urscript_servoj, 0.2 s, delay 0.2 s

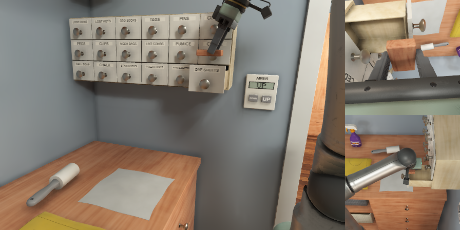R joints -72 20 -138 94 34 87 -63, 339 -235 471, 41 -7 -91, 4 100 -7, 44. Torso joints 530. Camera 233 473 433, 30 -92 -23, -95 -32 3
servoj([-1.2560, 0.3550, -2.4150, 1.6351, 0.5867, 1.5187, -1.0940])
rq_move(153)
set_torso([0.530])

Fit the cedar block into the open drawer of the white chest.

servoj([-1.1457, 0.3722, -2.3988, 1.6524, 0.6203, 1.5581, -1.2094])
rq_move(176)
